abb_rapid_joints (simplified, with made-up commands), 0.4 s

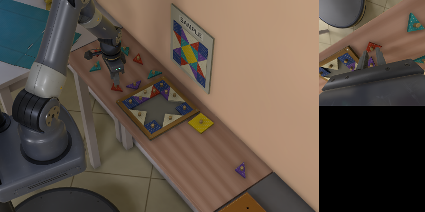R joints -37 49 98 -1 33 39, 394 251 49, 1 0 -100, 2 100 0, 24. Torso joints 532. Base. Camera -40 -1082 1496, 28 59 -76, 90 -43 -1
MoveAbsJ [-37.0,48.8,97.7,-0.6,32.9,38.6], v10, fine, tool0;
g_MoveTo 24.4;
Set_torso [531.9];
Set_base [0.0,0.0,0.0];

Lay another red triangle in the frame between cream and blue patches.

MoveAbsJ [-36.9,51.4,97.2,-0.6,30.8,38.5], v50, fine, tool0;
